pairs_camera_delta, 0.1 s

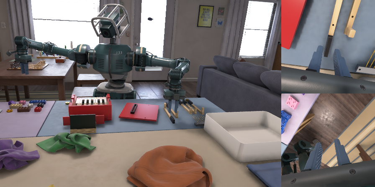R -789 -146 1458, -4 95 30, -88 -17 43, 28. L 181 97 1203, -4 96 29, 99 0 14, 25. Base. Camera 507, 4 -95 -30

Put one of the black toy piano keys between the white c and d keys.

R: position x=+0 y=+0 z=+0 | L: position x=-1 y=+0 z=+1 | base forward=+0 left=+0 turn_left=+0.0
